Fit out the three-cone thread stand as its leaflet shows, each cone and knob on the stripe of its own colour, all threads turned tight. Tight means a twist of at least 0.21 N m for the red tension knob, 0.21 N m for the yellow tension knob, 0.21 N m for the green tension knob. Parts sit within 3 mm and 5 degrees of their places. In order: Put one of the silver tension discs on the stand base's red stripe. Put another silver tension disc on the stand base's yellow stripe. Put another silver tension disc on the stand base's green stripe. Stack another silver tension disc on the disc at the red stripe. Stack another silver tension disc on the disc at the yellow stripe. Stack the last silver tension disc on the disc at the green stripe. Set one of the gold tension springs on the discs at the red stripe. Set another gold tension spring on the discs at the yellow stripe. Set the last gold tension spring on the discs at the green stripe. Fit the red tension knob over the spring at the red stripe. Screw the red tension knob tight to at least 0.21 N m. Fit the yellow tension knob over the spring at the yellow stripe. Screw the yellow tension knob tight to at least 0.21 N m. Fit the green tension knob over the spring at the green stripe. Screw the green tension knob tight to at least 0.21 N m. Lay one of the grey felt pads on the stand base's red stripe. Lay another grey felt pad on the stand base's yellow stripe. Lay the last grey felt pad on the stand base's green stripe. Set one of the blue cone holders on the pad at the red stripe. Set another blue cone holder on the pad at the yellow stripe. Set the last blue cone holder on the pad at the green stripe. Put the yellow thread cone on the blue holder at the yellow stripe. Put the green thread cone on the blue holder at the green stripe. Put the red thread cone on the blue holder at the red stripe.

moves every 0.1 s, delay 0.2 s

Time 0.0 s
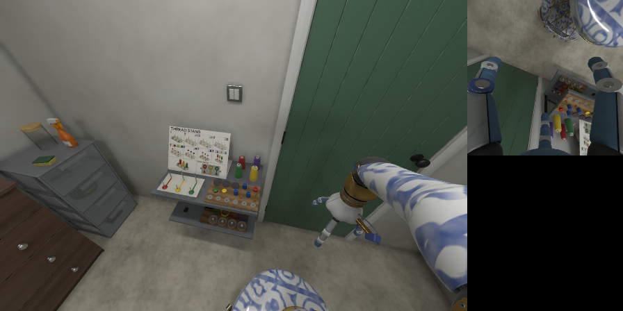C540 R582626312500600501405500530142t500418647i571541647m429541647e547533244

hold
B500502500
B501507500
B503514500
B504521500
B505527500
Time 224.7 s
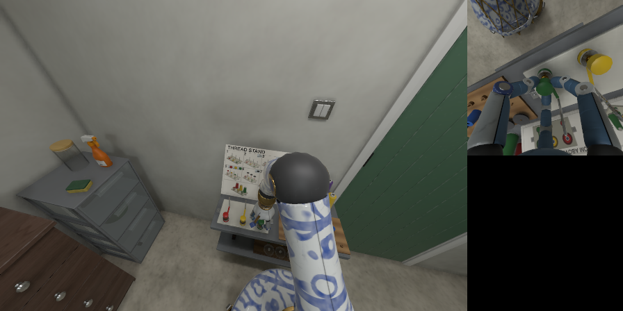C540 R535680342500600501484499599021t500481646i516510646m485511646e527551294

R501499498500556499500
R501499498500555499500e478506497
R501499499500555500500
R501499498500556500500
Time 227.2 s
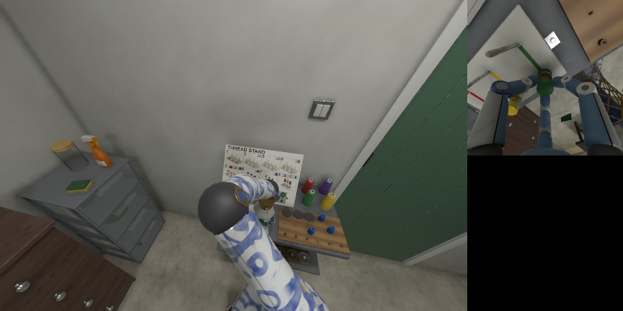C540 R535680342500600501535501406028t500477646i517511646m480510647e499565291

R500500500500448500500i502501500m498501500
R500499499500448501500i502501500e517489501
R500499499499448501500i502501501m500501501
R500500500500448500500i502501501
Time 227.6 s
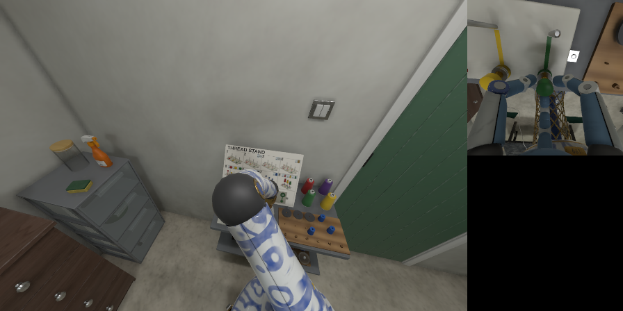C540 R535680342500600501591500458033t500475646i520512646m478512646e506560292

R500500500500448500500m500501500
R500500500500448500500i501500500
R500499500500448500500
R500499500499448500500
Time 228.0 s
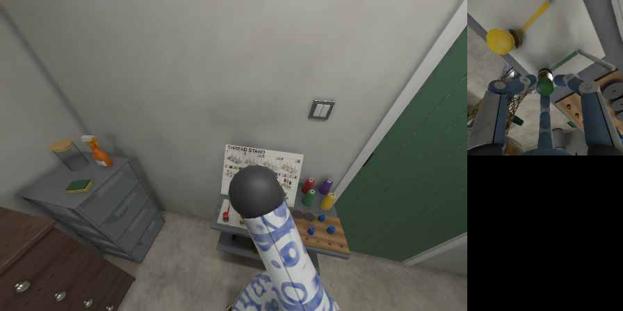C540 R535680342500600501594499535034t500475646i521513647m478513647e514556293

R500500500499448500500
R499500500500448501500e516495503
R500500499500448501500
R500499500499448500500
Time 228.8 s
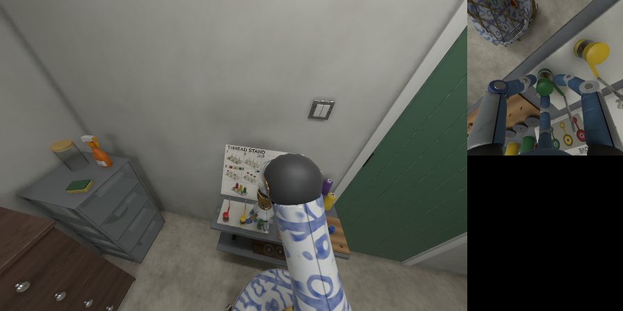C540 R535680342501600501466499594034t500475646i522513646m478513646e529551295

R500500500500448500500
R500500500500449500500e512499501
R500499499500449500500
R500499500500448500500
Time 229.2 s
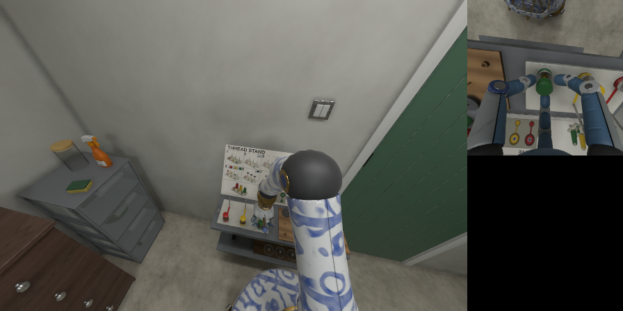C540 R535680342500600501410500543034t500475646i522513646m478513646e536550296

R500500500500448500500
R500500500500448501500
R499500500500448501500
R500500500500448500500e513501502
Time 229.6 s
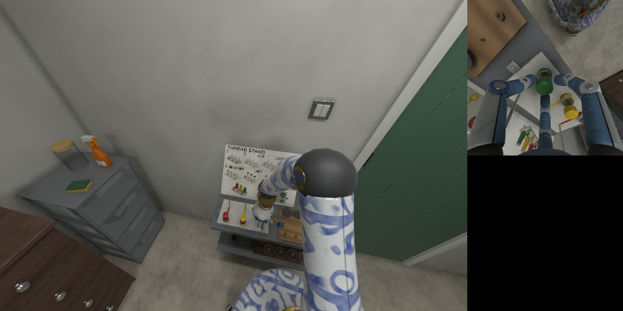C540 R535680342500600501406500466034t500475646i522513646m478513646e543550296

R500500500500449500500
R500499500500452500500
R500499500500470500500
R500500499500489500500
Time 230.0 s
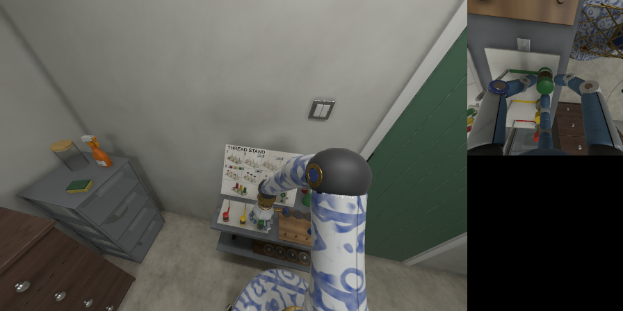C540 R535680342500600501455501411034t500475646i522513646m478513646e549551297

hold
hold
R500500500500502500500t500502500i498498500m502499500
R500500500500503500500t500505500i496497500m504498500
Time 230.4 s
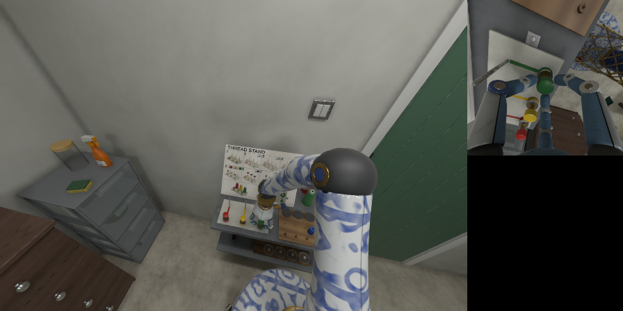C540 R535680342500600501464501407034t500475646i522513646m478513646e550551297

R500500500500506500500
R501500500500511500500t500505500i496498500m504498500
R500500500500528500500t500499500i499500500m504498500
R500500500500546500500m504498500
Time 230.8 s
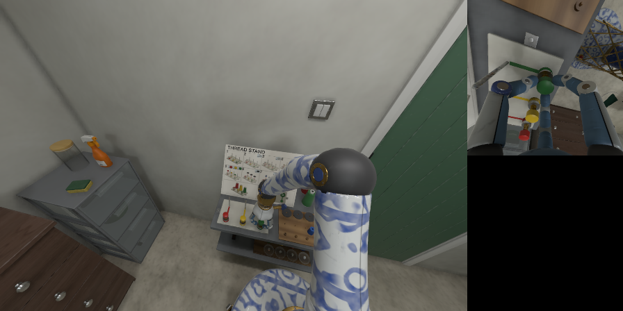C540 R535680342500600501455501411027t500479647i519511647m482511646e550551297

R500500499500554500500i500501499m504497500
R500499500500555500500t500502499i498499499m500499499e480499497
R501499500500556500500t500508497i491495496m507495496
R501500500500556499500t500514495i485491493m513490492
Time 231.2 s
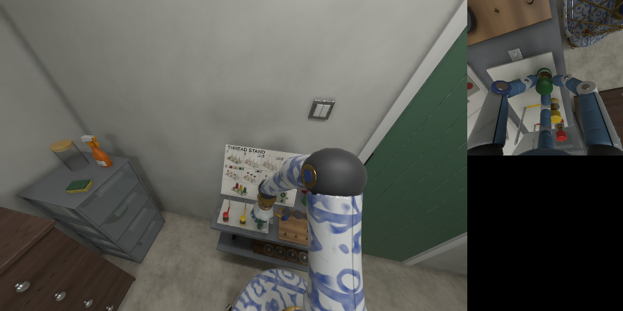C540 R535680342500600501406500465026t500477647i519511646m485511647e543550296

R501500500500555499500t500517493i482490490m518487489
R500499500500555500500t500515493
R500499500500555500500m518487489
R501499499500555500500
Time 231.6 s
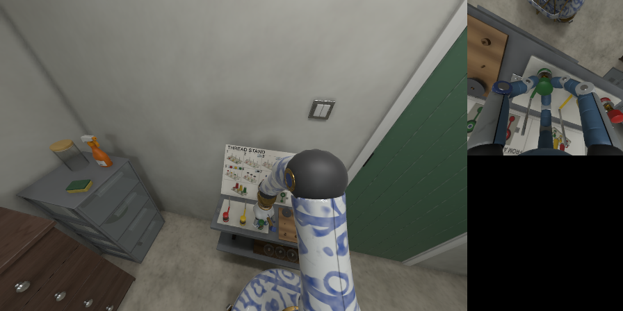C540 R535680342500600501411500546021t500480646i515510645m485511646e536550295

R500499499500556500500i485489491
R500499499500556500500e480503497
R500499499500555500500
R500499499500555500500
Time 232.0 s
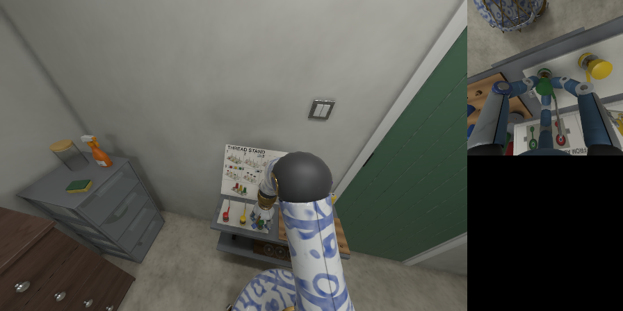C540 R535680342500600501475499597021t500480646i515510645m485511646e528551294

R500499499500555500500
R500499499500555499500m517486489
R499499499500555499500
R499499499500555500500
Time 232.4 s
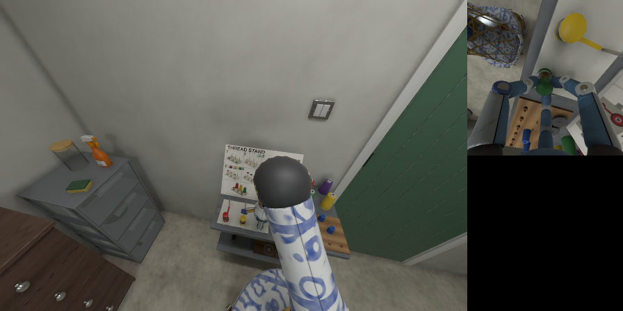C540 R535680342500600501554499584021t500480646i515510645m486511646e521553294

R499499499500556500500e479508497
R499499499500556500500
R499499500501555500500
R499499500501555500500
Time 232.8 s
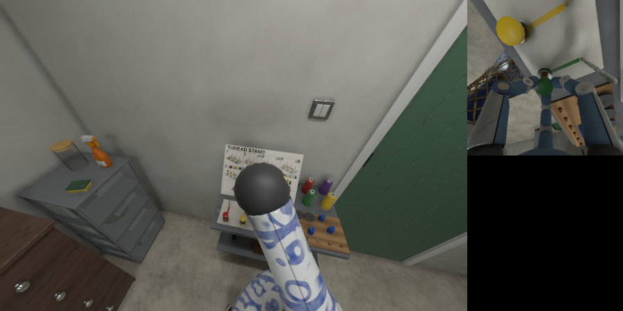C540 R535680342500600500599500516021t500480646i515510645m485511646e512557293

R499499500500555499500e477512496
R499499501500555499500
R499499501500556500500
R500499501501556500500m516485489e480514497
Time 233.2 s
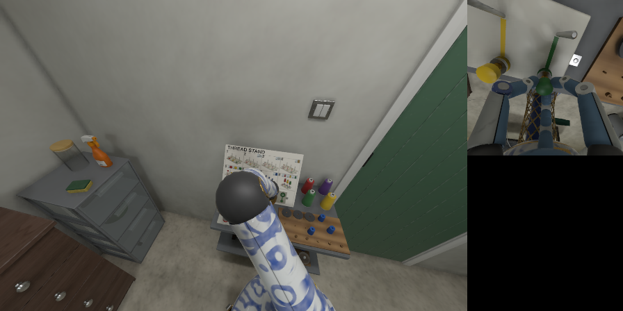C540 R535680342500600500579500439021t500480646i515510645m485511646e504561292

R500498501501555500500
R500498501500551500500
R500499502500533500500
hold
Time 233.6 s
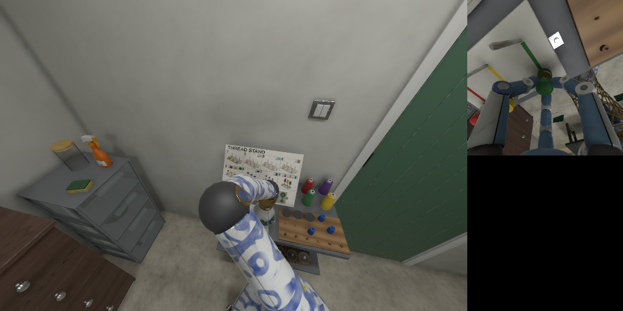C540 R535680342500600501510501400021t500480646i515510645m485511646e496567291

hold
hold
Rt500507497i492494496m509492495
R500499503500498500500t500499500i499500500m501500500
R500499503500496500500i501500500m499500500
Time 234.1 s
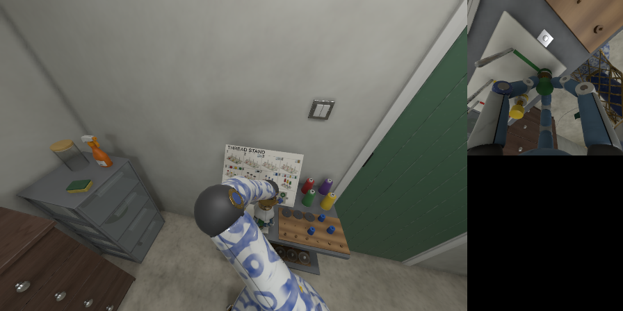C540 R535680342500600501499501400022t500480646i515510646m485511646e495568291

R500500502500491500500t500498500i501500500m499500500
R501500501500473500500t500497500i501499499m498499499
R501500500500454500500t500497500i502499499m498499499e512490502
R501500500499445500500i502499499m498500499
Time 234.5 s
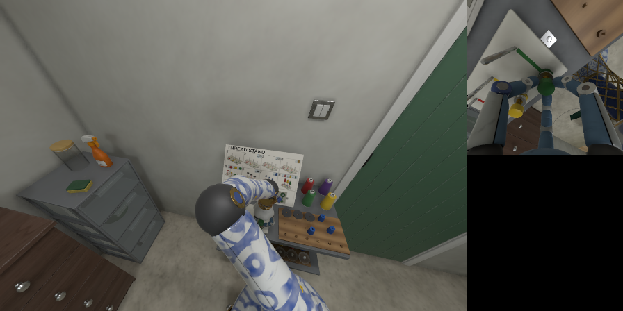C540 R535680342500600501517501402028t500478646i517514647m483513647e497566291

R500500499499443500500
R500500500500443500500
R501500500500444500500
R500500500500444500500t500499500i501500500m498501500
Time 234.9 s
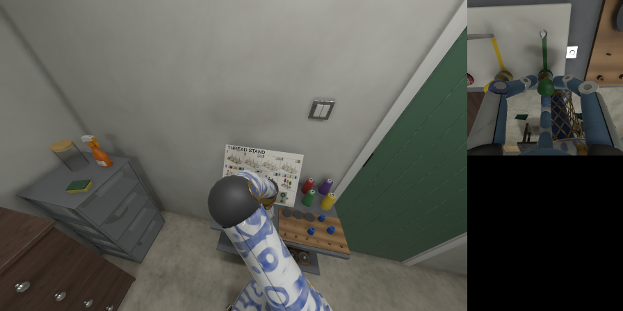C540 R535680342500600501585500447031t500476646i519513646m481513646e505561292

R500500500500444500500m498500500e518491502
R500499499500445500500
R500499499499445500500i501500500
R500500500499444501500i502500501
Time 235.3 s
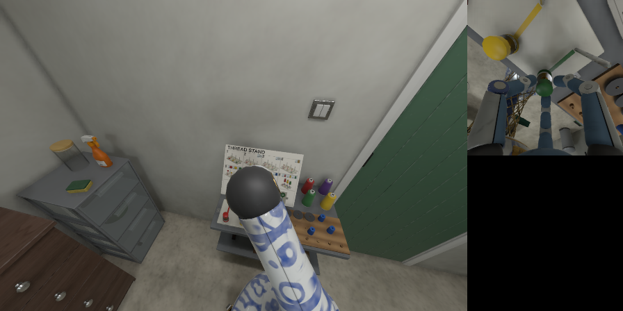C540 R535680342501600501596499527033t500476646i520513646m479513646e513556293

R500500501499444501500t500499501
R500500500500444500500e516494502
R500499500500445500500m499500500
R500500499499445500500
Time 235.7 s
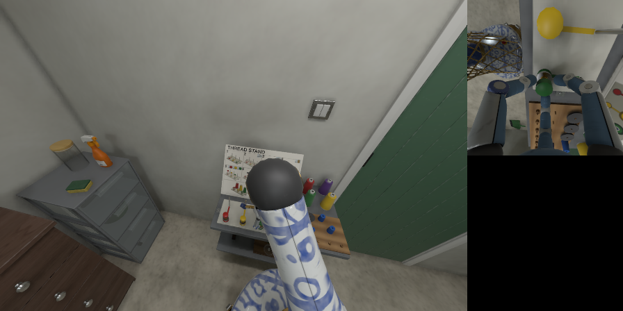C540 R535680342500600501544499590034t500475647i522513646m479513646e521553294

R500500500500444501500
R500499500500444501500
R500499500500445500500
R499500500499445500500
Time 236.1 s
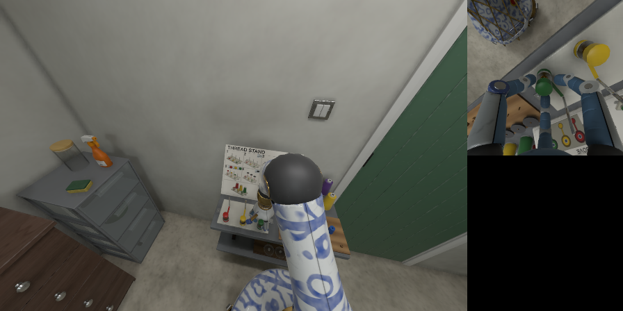C540 R535680342500600501462499593035t500475647i522513647m478513646e530551295

R500500500499444500500e514499502
R500500500500444500500
R499500499500445501500
R500500500500445501500
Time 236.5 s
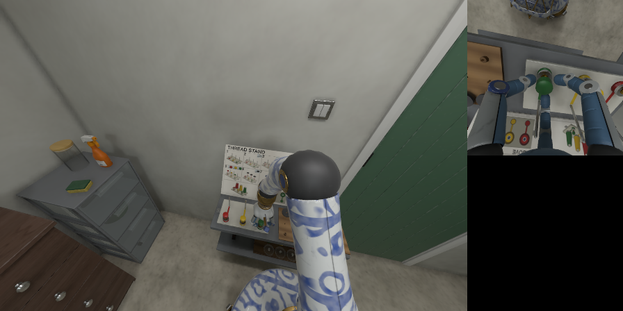C540 R535680342501600501406500534035t500475647i522513647m478513646e536551296

R500499500500444500500
R500499500500444500500
R500500500500445500500e514501502
R500500500500445500500
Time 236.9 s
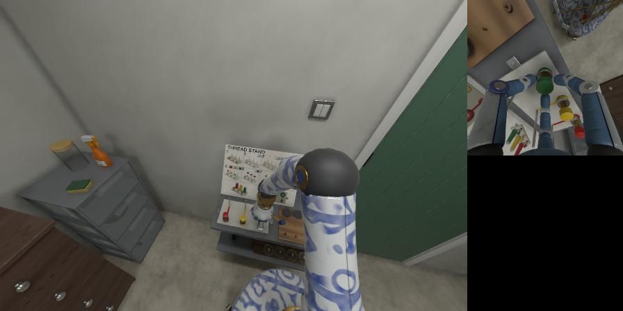C540 R535680342500600501412501453035t500475647i522513647m478513646e544550297

R499500499500448501500
R500500499500468501500
R501500500500489500500
hold
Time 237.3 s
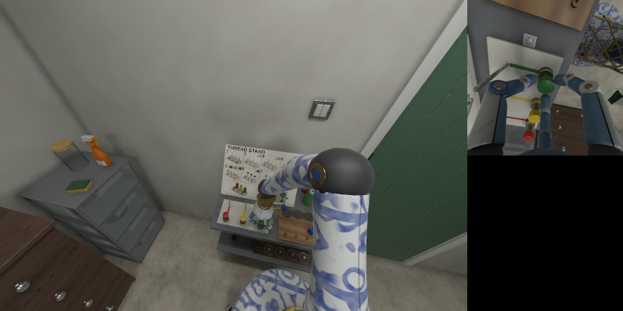C540 R534680342500600501462501408035t500475647i522513647m478513646e550551297

hold
Rt500504499i498499500m501499500
R500500500500503500500t500506499i496497500m503498500
R500500500500506500500t500506500
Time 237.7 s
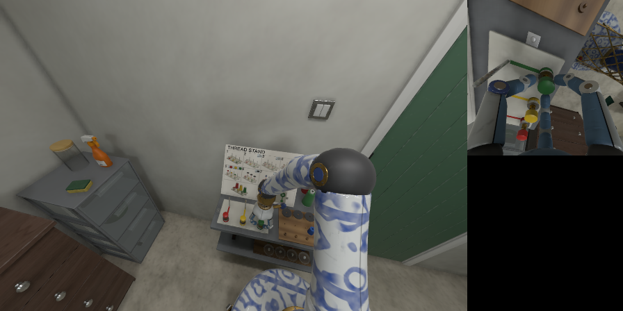C540 R535680342500600501463501407034t500475647i522513647m478513646e550551298

R500499500500511500500t500504500i499500500m503498500
R500499500500528500500t500499500i500500499m503498500
R499500500500546500500m503498500
R500500500500554500500m504498501e480499498
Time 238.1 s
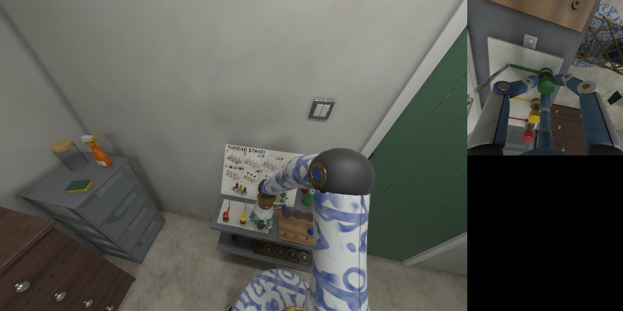C540 R535680342500600501443501418028t500479647i521512647m481511646e548551297

R500500500500555500500m504498500
R500500500500555499500m504497500
R500500499500555499500m505497500
R500500500500556500500t500504499i496498499m504497498
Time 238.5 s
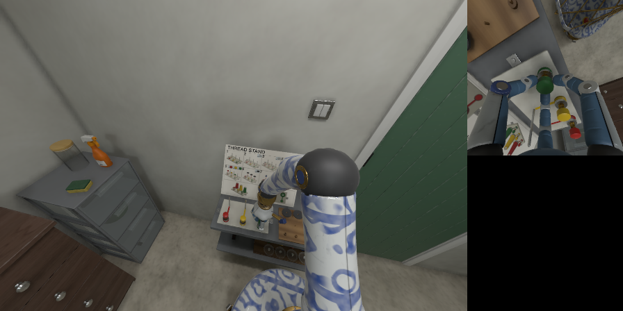C540 R535680342500600501401500485027t500477647i520511646m485509647e540550296

R501500500500556500500t500511495i488493494m512491492
R501500499500555500500t500518492i480489490m520486486
R500500499500555500500t500519491i481489489m521485485
R500499498500555500500i483490490
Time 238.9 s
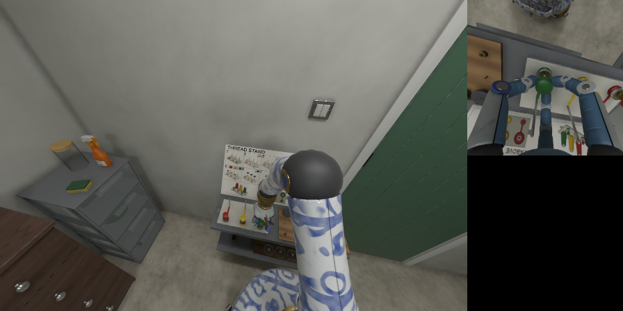C540 R535680342500600501423499563021t500479646i516509645m487510646e534551295

R500499498500555500500m520485485e479503497
R499499499500556500500m520484485
R499499499500556500500
R499499499500555500500
